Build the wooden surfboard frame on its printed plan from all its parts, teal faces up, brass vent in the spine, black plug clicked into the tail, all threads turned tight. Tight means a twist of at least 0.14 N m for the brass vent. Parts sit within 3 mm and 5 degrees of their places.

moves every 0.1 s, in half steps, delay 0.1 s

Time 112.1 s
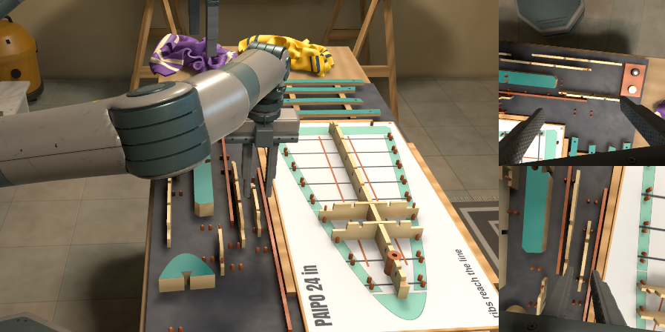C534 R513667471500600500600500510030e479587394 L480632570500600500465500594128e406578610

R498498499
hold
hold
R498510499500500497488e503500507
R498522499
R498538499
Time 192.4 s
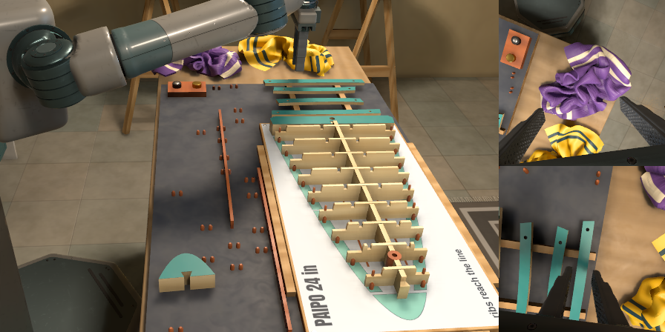C534 R544668621500600500490500599034e511599541 L469632669500600500441500581128e387578687

R514552500
R507554497
R501550498
R500544497
R497528498501500498500
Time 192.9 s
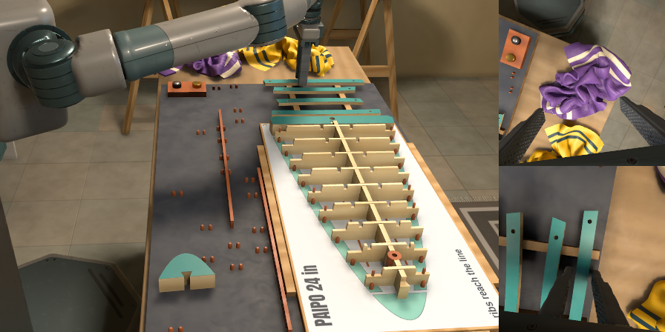C534 R546679621500600500490500600034e512606543 L469632669500600500441500581128e387578687

hold
hold
R497498498500500500466
hold
hold
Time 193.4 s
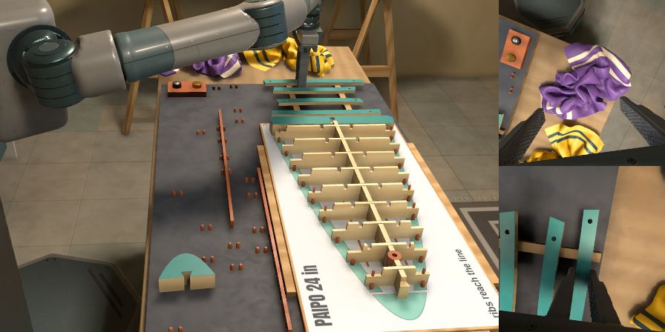C534 R546682621501600500490500600021e512608542 L469632669500600500441500581128e386578687

R498498499
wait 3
R500482497
R501462496
R504430488501504498500
R510410475500510497500
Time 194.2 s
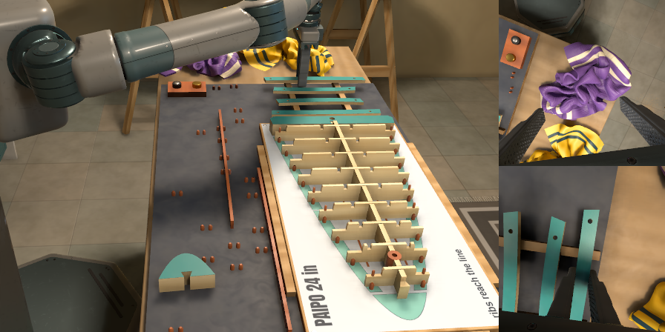C534 R547679621501600500490500600021e512607543 L469632669500600500441500581128e386578687

R528420439500530500500
R546450403500550500500
R561480374500564500500e527486406
R567492363502568501500e525488398
R566496361502570501500e522496398
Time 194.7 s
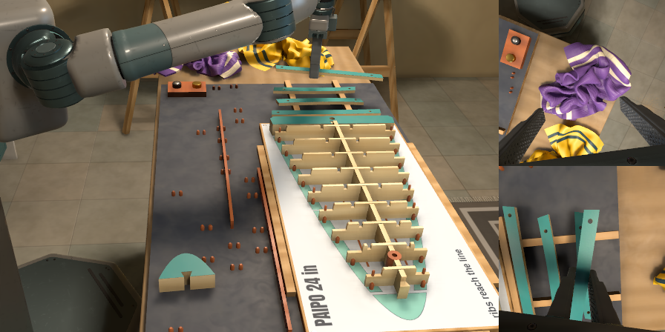C534 R555667605502600500519500598021e515599531 L469632669500600500441500581128e386578687

R566496361502572501500e517498402
R565498362500572500500
R565498362499572502500
R565500362499570502500
R567498363500570500500
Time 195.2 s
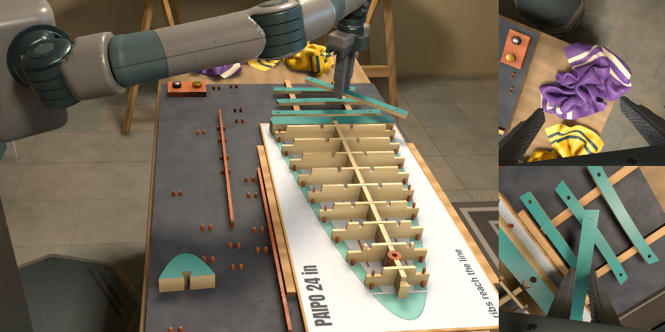C534 R569667576500600500565500576021e518598509 L469632669500600500441500581128e386578687

R566498361498570499500
R566496361498572499500
R565496362500572500500
R565496365500570500500
R562498370498566499500
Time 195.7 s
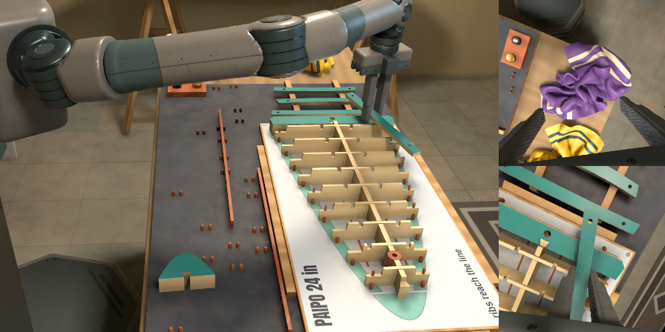C534 R584667548500600500594500533021e519600493 L469632669500600500441500581128e387578687

R557502381498562499500e502508487
R543510408498548499500
R528516439498532499500
R512514469498516499500
hold
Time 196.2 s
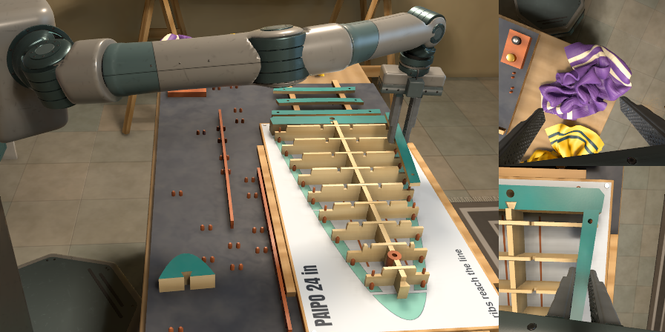C534 R594669527499600500600501497021e518602487 L469632669500600500441500581128e387578687

hold
R496496499
hold
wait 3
R495496504
hold
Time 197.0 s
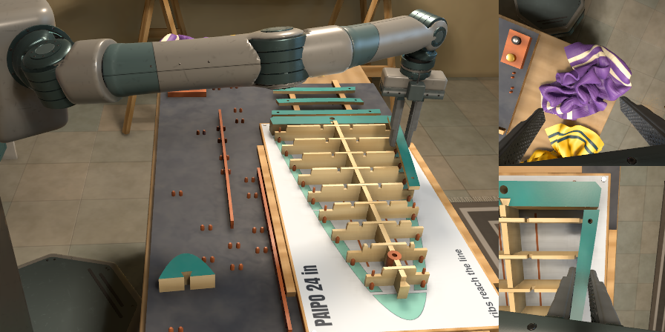C534 R594670526500600500600500495021e518603486 L469632669500600500441500581128e387578687

hold
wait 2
R497504500
R498512503
R498516503
R496518502
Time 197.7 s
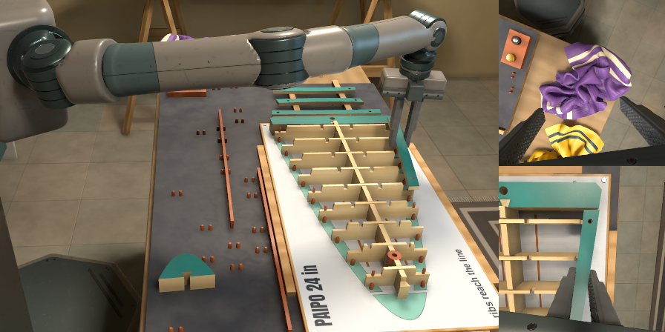C534 R594671527500600500600500496021e519603487 L469632669500600500441500581128e387578687

R496518499
R496520499
R496516499
R497510500501502498510
R497502500501502498508
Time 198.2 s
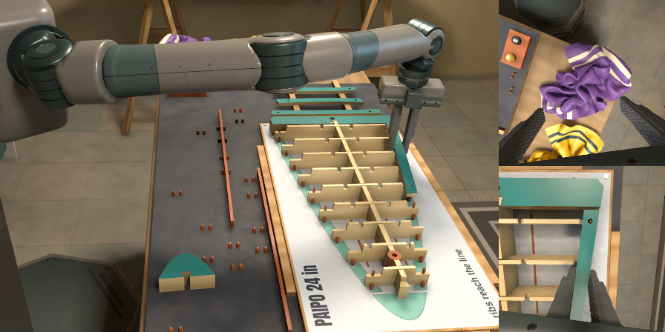C534 R594675527500600500600500496021e519605486 L469632669500600500441500581128e387578687

hold
R496498499500500500500
hold
hold
R497482500
R496464502500502500500
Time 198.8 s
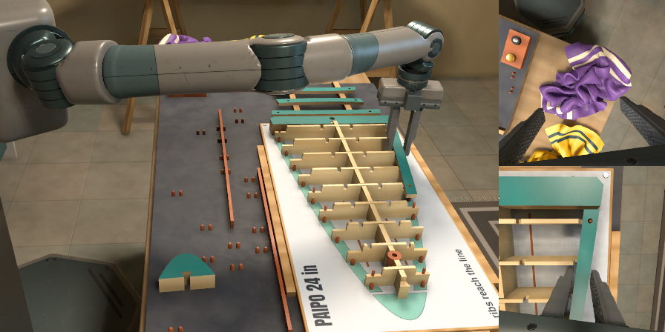C534 R594676527500600500600500495029e519605486 L469632669500600500441500581128e387578687

R492436514500510500500
R484422530498524499500
R469436559498546499500
R456460584500566500500
R449484601500580500500
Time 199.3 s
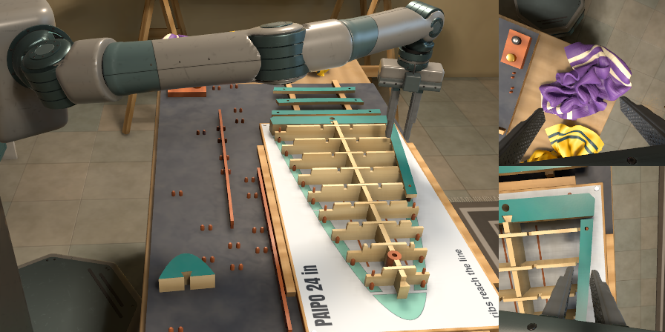C534 R593665531500600500599500483029e518600488 L469632669500600500441500581128e387578687

R447494607500586500505
R446496609500588500500
R444498607500588500500e497482559
R443496609501588498500
R444498607501588498500
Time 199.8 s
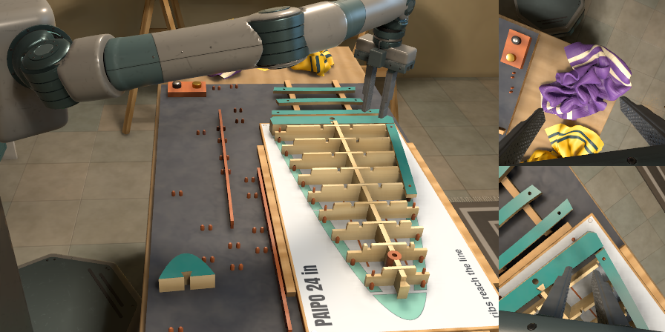C534 R582664553500600499571499430034e518596496 L469632669500600500441500581128e387578687

R445498606502586501500
R450502599502580501500
R460508577502562501500
R470514553500544500500
R484512526
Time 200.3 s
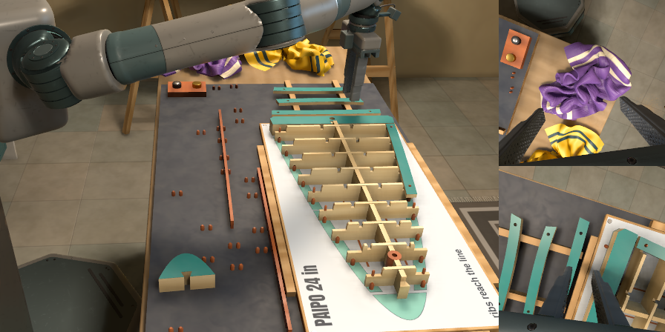C534 R572664574500600500520500402034e517593509 L469632669500600500441500581128e387578687

hold
R496500502
hold
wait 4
R498498496
hold
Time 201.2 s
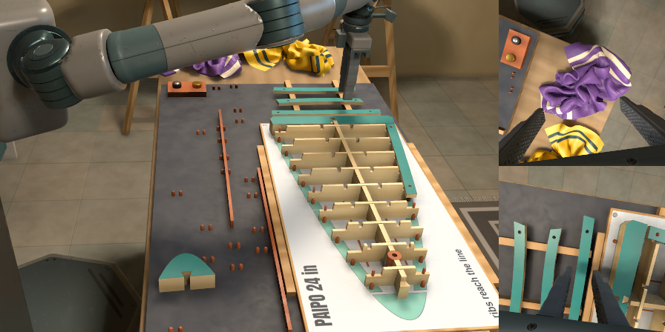C534 R570666578500600500511500401034e517593511 L469632669500600500441500581128e387578687

hold
hold
hold
R487508498501502498500
R477518498
R471534497
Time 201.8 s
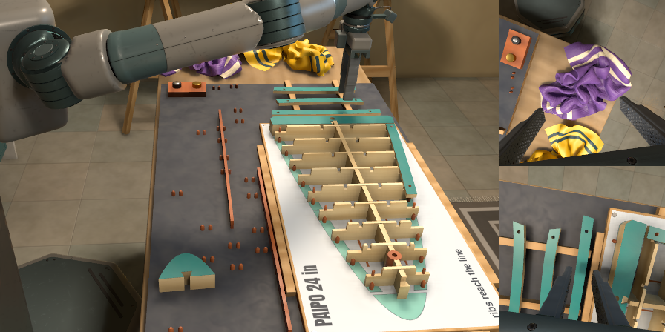C534 R570666577500600500510500401034e517593510 L469632669500600500441500581128e387578687

R472544498
R482554497
R490556498
R496552499
R496544499
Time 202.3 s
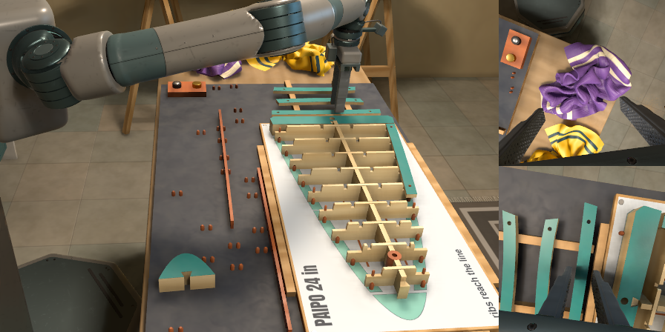C534 R566676577500600500510500400034e518597507 L469632669500600500441500581128e387578687

R496528499
hold
R497508498500500500466
hold
hold
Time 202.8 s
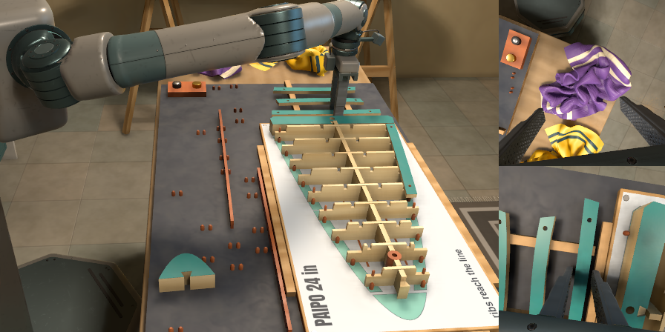C534 R566681576501600499509499400020e519599507 L469632669500600500441500581128e387578687

hold
hold
hold
R498492503e498496506
R496472502e497486505
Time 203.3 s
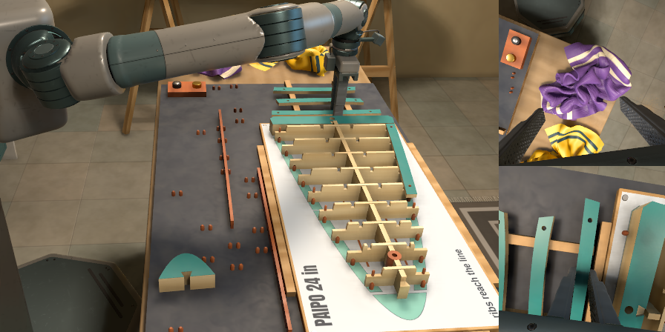C534 R566681576501600499510499400021e519599507 L469632669500600500441500581128e387578687

R497434498503502500500e493468500
R492404484502510501500
R475410446500530500500
R458440407500552500500
R448472376500568500500
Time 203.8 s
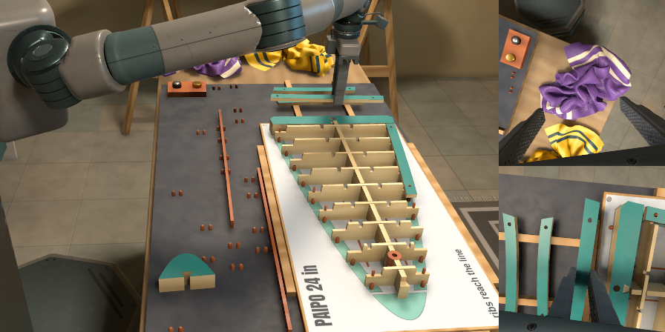C534 R564668572501600500500500400021e517592503 L469632669500600500441500581128e386578687

R443488362500576503500
R441496361500578503500e476510356
R440498360498578503500e471522360
R438500361499578502500e465528363
R438500361498580503500e459544364
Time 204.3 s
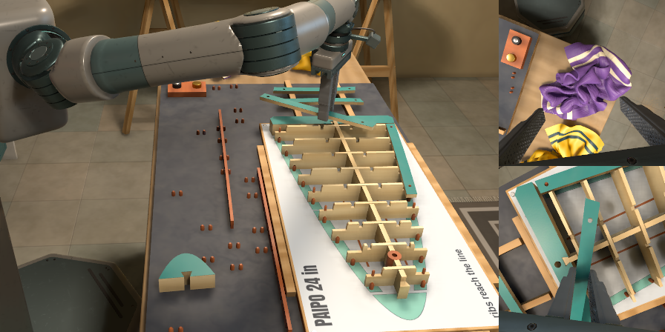C534 R553665544501600501449501414021e512590472 L469632669500600500441500581128e387578687

R438498361499580502500e452552366
R441498361499580502500e448556376
R442500367499576502500e440556380
R445502376499570502500e440556394
R456510406498554503500
